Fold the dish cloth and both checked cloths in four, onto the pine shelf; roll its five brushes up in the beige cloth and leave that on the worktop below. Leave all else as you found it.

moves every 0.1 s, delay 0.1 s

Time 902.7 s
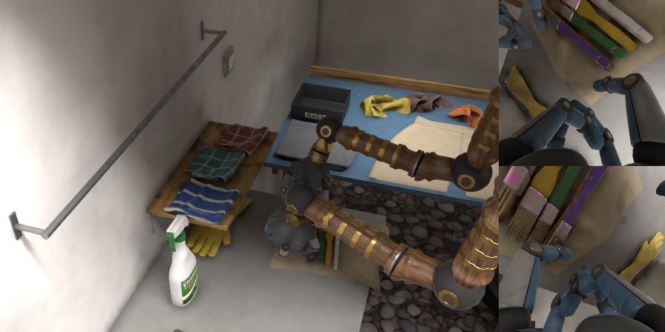C536 R533817624465591479409472531032t500464674i474500609m500515679r517500640e649754587 L524810576490592539594521474042t500542676i473500610m500480679r515500640e612753485

R501502499 L491504503
R501501499 L495503501500500500500
hold
L501499499
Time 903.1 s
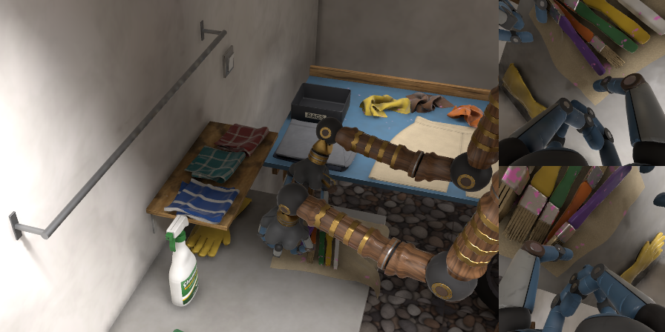C536 R533818624465591479409472531032t500464674i474500609m500515679r517500640e649754587 L520812578491592538595520475042t500542676i473500610m500480679r515500640e610752489

hold
hold
hold
R500497500500500499500
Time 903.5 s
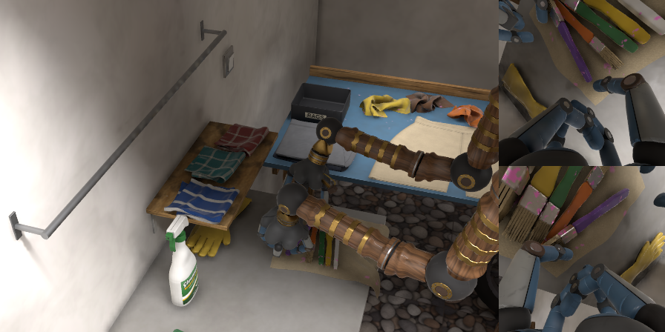C536 R533818624465591479409472531032t500464674i474500609m500515679r517500640e649754587 L520812578491592538595520475042t500542676i473500610m500480679r515500640e610752489

R500495500499500499500
R500494501
R500494502498499499500
R500495503497499499500
